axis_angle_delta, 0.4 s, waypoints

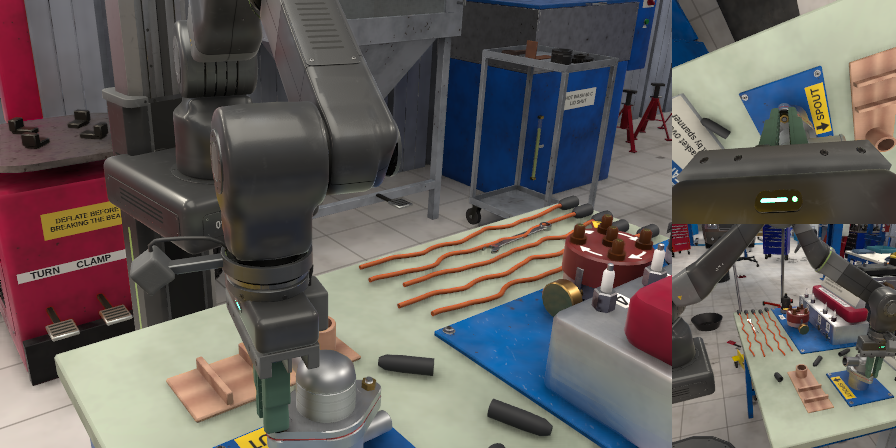R 617 -305 92, 0 0 -100, -94 35 0, 11. Camera 1006 -579 465, -69 61 -39, 66 75 1

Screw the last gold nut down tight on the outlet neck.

position: -0.4 0.3 0.0; rotation: 0.00 0.00 -1.00 44.7; gripper: 2.6
